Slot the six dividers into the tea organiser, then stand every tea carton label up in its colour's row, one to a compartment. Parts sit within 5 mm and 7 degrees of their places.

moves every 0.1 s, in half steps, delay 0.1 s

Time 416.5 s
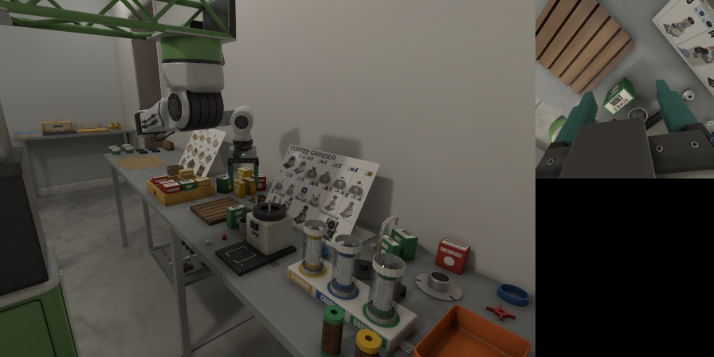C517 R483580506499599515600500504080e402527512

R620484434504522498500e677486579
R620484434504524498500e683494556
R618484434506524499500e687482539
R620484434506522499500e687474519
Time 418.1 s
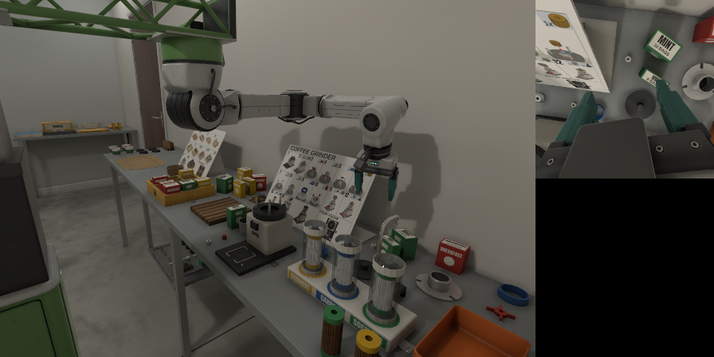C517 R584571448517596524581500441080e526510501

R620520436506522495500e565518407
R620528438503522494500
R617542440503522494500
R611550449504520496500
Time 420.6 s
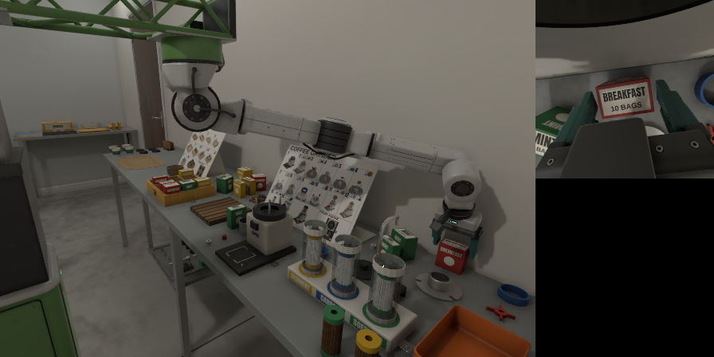C517 R635604434527593524566500425078e547529454

hold
hold
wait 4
Re496512502
R500496500500500500497
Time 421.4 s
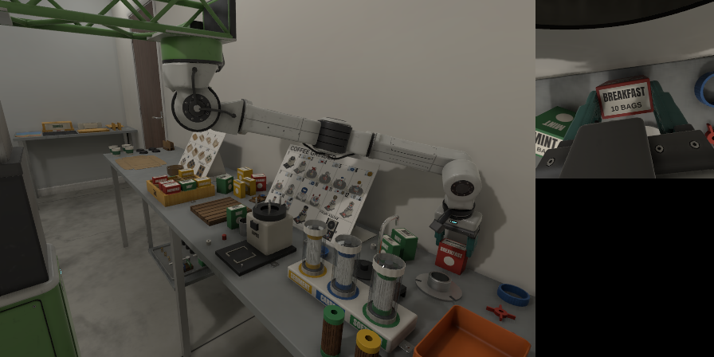C517 R635604434527593524565500424065e547529454

R500474500
R500442500
R500410500
R496394500
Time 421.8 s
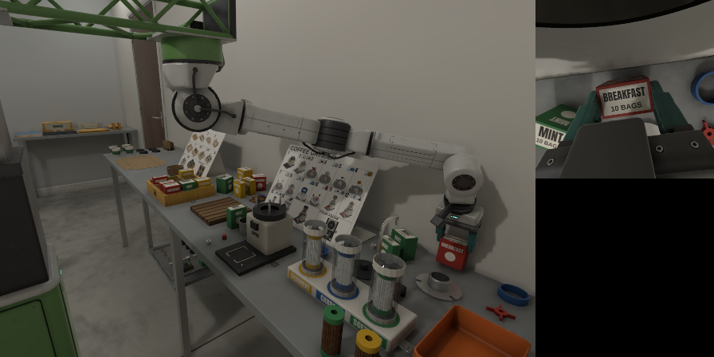C517 R635599434527593524565500424065e546528457

R472390501500496500500
R442402502500492500500
R406430503500486500500e474468583
R378458504500482502500e465482588
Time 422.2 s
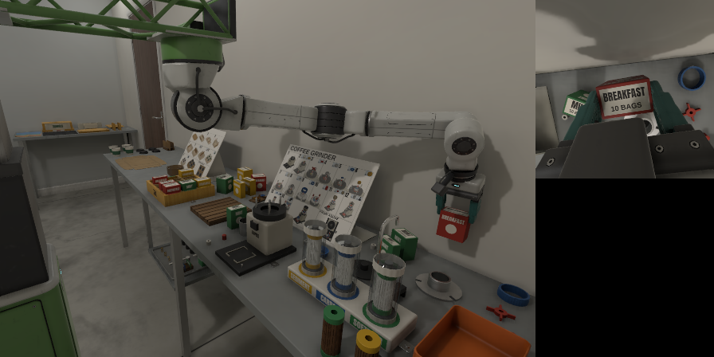C517 R629577434527593524567499426065e545519467

R362478506500482502500e462492582
R360490504500482502500e461504572
R360494504500480502500e462498564
R360492504500480502500e465482556
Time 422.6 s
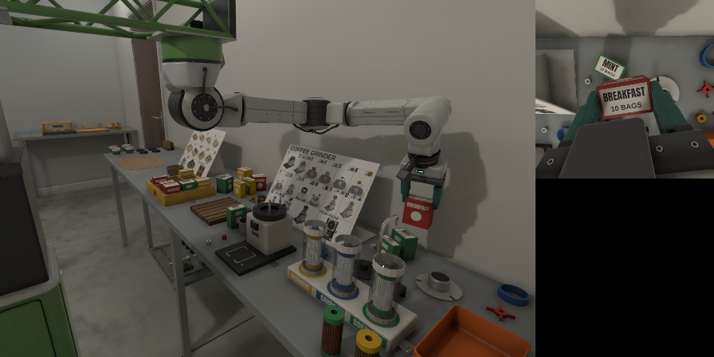C517 R603570436524593527576499435065e538516485

R359494514500480502500e461496554
R362498528500480502500e453516557
R375502553498480502500e439516568
R389506577498480502500e421514578
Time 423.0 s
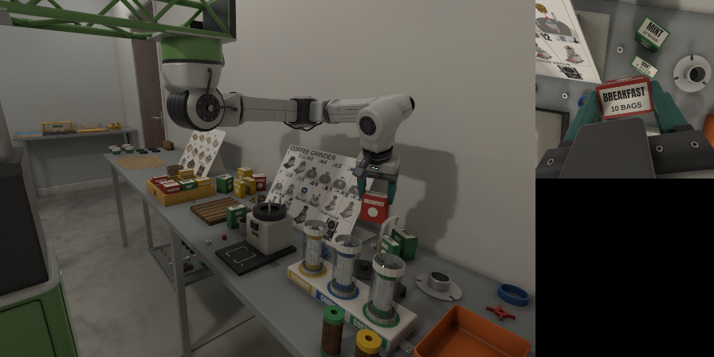C517 R574569439521593531584499446065e529516497

R399512597500480502500e406514582
R404516602500482502500e390516581
R406520604500482502500e377510579
R406520604500482502500e366508570
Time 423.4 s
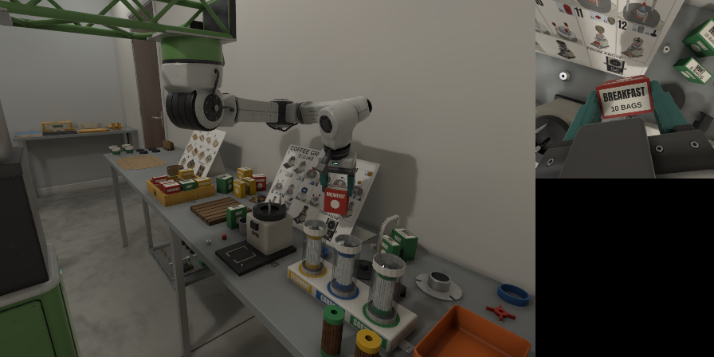C517 R552571458516593533591499458065e510519514

R408514602500482502500e356502563
R406510600500482502500e348496549
R403506598500480502500e339502536
R401502596500480500500e327508519
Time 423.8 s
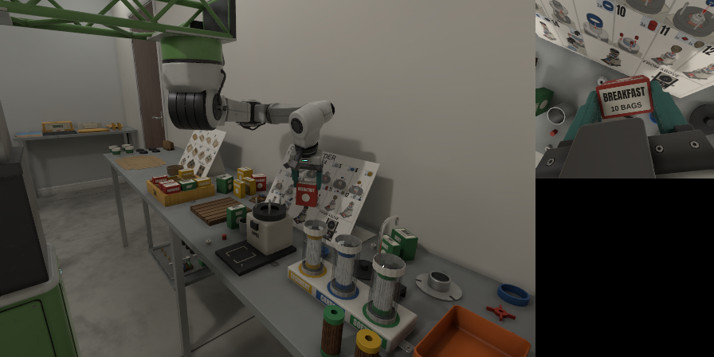C517 R533574480511593534595500470065e480519528

R394500587500480500500e323520500
R385500578500482500500e315508482
R378502571500480502500e317510462
R374500571500480502500e317506440
